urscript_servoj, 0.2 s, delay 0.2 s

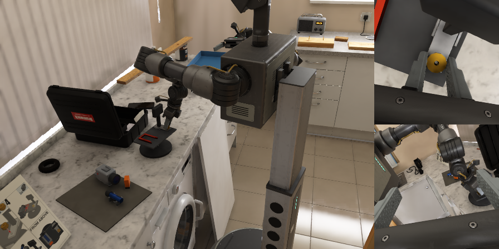R joints -3 58 35 135 -53 46 -89, 337 -276 1356, 14 99 -7, 97 -15 -17, 110. L joints 97 -4 -125 102 -63 -19 26, 502 45 1029, 34 7 -94, 18 -98 -1, 27. Torso joints 924. Base. Camera -428 1258 1927, 48 -72 -51, -85 -53 -5
servoj([-0.0458, 1.0160, 0.6084, 2.3595, -0.9173, 0.8018, -1.5502]) # right
rq_move(0) # right
servoj([1.6916, -0.0689, -2.1826, 1.7841, -1.0966, -0.3231, 0.4473]) # left
rq_move(193) # left
set_torso([0.924])
set_base([0.000, 0.000, 0.0000])

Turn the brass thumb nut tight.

servoj([-0.0470, 1.0157, 0.6070, 2.3576, -0.9185, 0.8021, -1.5546]) # right
servoj([1.7217, 0.1359, -2.2619, 1.8849, -0.6947, -0.3402, -0.6170]) # left
rq_move(205) # left
set_torso([0.925])
set_base([0.000, 0.000, -0.0005])
